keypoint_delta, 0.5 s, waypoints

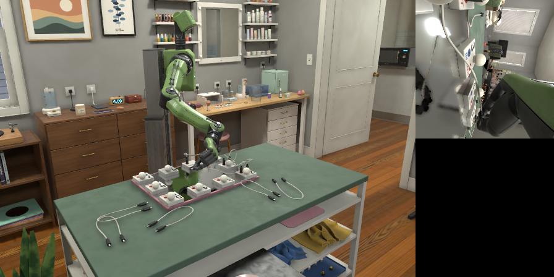R -53 499 1240, -73 48 -50, 52 -9 -85, 1, tips 14 35 124, 16 57 126, 7 45 65, -10 42 58. Base. Camera 1415, -1 29 96, 100 2 0

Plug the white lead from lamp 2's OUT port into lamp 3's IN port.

R517440494511523509501517515t502507499i501493498m500500500r500500501 B500500499
